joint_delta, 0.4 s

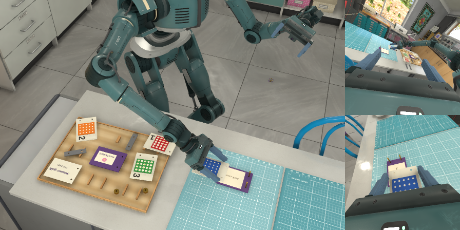R joints 87 58 -118 86 -79 5 -11, 615 -298 76, 71 39 -58, 49 -87 0, 79. L joints 24 20 11 106 -80 88 -27, 464 168 287, 23 -97 -7, -92 -24 32, 110. Torso joints 341. Base. Camera 1073 -884 1136, -52 43 -74, 63 78 0

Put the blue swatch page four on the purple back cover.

R597374325466608410519494 L501499501501499501502500 B500500500
